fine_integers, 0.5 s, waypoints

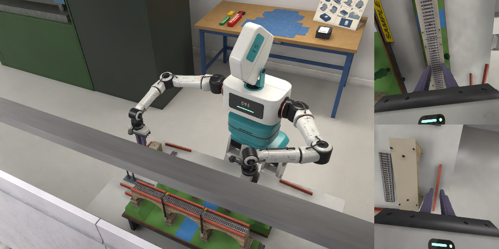R 450 -526 45, 0 0 -100, 16 -99 0, 21. L 489 222 174, 0 0 -100, -99 -16 0, 35. Base. Camera 1363 680 1444, -57 -51 -64, -62 78 -8
44971,-52606,4508,-31305,-2582,18,2104,48946,22241,17448,23970,-20294,24,3479,0,0,0

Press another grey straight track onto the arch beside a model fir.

45001,-52597,4513,-31310,-2573,15,2104,48947,22236,15622,23953,-20278,23,2573,-2,2,4
